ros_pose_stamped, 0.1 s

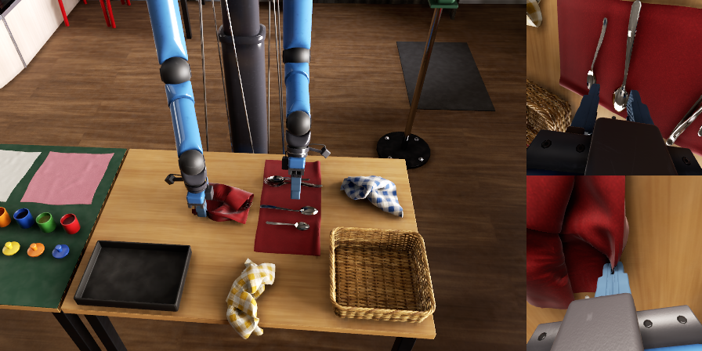R 533 -62 14, 0 1 -100, 100 0 0, 3. L 481 237 73, 47 0 -88, -88 0 -47, 40. Base. Camera 1457 268 1156, -69 -9 -72, -10 99 -3
right_pose: {position: {x: 0.5335, y: -0.0622, z: 0.0137}, orientation: {x: -0.706, y: -0.708, z: -0.003, w: 0.000}}
right_gripper: {position: 0.0027}
left_pose: {position: {x: 0.4810, y: 0.2371, z: 0.0734}, orientation: {x: -0.686, y: 0.687, z: -0.171, w: 0.171}}
left_gripper: {position: 0.0398}
base: {forward: 0.0000, left: 0.0000, turn_left: 0.000}

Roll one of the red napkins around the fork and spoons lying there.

right_pose: {position: {x: 0.5325, y: -0.0630, z: 0.0105}, orientation: {x: -0.706, y: -0.708, z: -0.002, w: 0.001}}
right_gripper: {position: 0.0000}
left_pose: {position: {x: 0.4821, y: 0.2167, z: 0.0790}, orientation: {x: -0.697, y: 0.696, z: -0.124, w: 0.120}}
left_gripper: {position: 0.0413}
base: {forward: -0.0001, left: -0.0001, turn_left: 0.000}
